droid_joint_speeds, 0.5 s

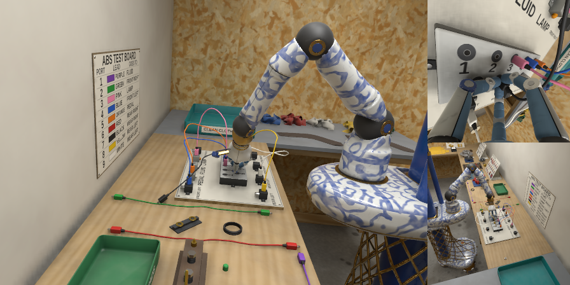R joints -22 44 -30 120 -40 27 136, 448 -172 57, -1 -60 -80, -18 -79 59, 6, tips 0 -4 142, 12 7 145, -13 8 145. Torso joints 597. Base. Camera 534 955 516, 1 -95 -31, -100 -4 8

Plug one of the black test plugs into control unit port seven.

[0.00, -0.05, -0.01, 0.01, 0.00, 0.03, -0.02, 0.98, 0.001, -0.019, 0.012, 0.058, 0.022, 0.040, -0.061, 0.024, 0.043, 0.001, 0.000, 0.000, 0.000]
